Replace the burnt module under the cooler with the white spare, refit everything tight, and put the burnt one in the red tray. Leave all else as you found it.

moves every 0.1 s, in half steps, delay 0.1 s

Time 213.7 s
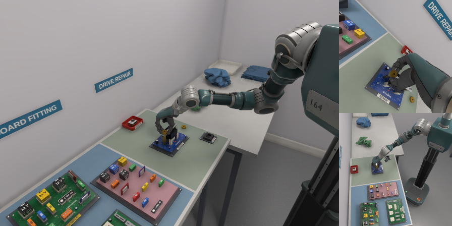C532 R495649440500600499415500552017t514530624i524563626m506563625r490543556l478542551e599611437

R503500500501624499500t505520493i498488496m500492496e402546389
R503500500501620499500t507521493m500492497
R504500499501610499500t509520494m499491497e399508429
R507498499503592500500t512520494
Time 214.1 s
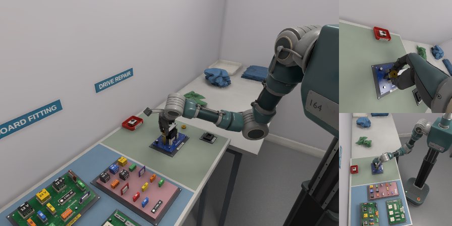C532 R494649440499600499484501599016t509531623i525560625m507564625r490543556l478542551e580622413

R507498499501554499500m499489496
R503498497501520499500t514520494m500492497
Rt515519494i496487496
hold
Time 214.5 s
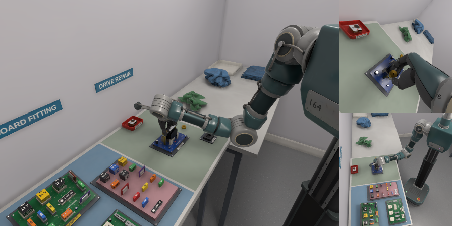C532 R494649440500600500526500597014t508532623i525562626m506561625r490543556l478542551e569621406

Rt511514496i497490497m500495498
R500498500t503504499i500496499m500499499
Rt499500500i501500500m500501500
Rt500499500i500501500m500501500
Rt501498500i500502500m500501500
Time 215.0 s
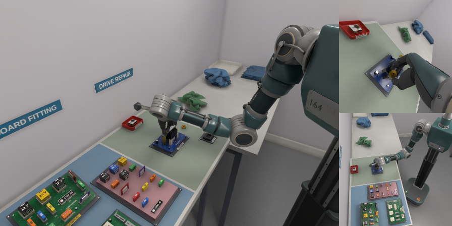C532 R494649440500600501526499597017t508531623i526563626m506563625r490543556l478542551e569621406

Rt501498500i500502500m500502500
Rt502494500i500507499m500506500r500499502l500499501
Rt504491501i499509500m500511500r500497503l500498504
Rt505493501i498507500m500508500r500498506l501497504
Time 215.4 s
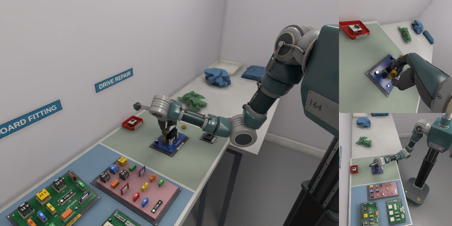C532 R494649440500600501526499597024t508527623i526567626m506566625r490543556l478542551e569621406

Rt504496501r500500505l501499505
Rt503499500r500500503
Rm500499500r500500502l500500503
R503496500r500500502
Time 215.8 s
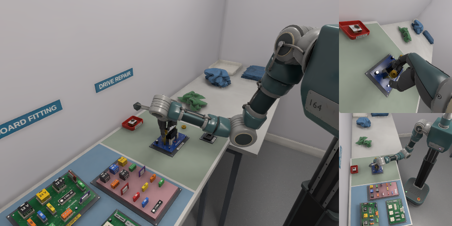C532 R494649440500600501526499597038t514520624i524573626m506574625r490541562l478540557e569621406

R503482500r500500502l500500502e497498511
R507470504500494500500r500500502
R518462524500476500500l501500501e528500528
R532464547499452501500r500499501e559504534
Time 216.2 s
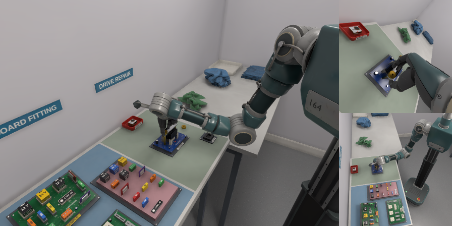C532 R494646441500600501525499597038t514520624i524574626m506573625r490541565l478539559e569621407

R545474568500426500500e597498559
R552488578500408500500e628484584
R550494577500400500500e639464598
R548496571500398500500e635444600
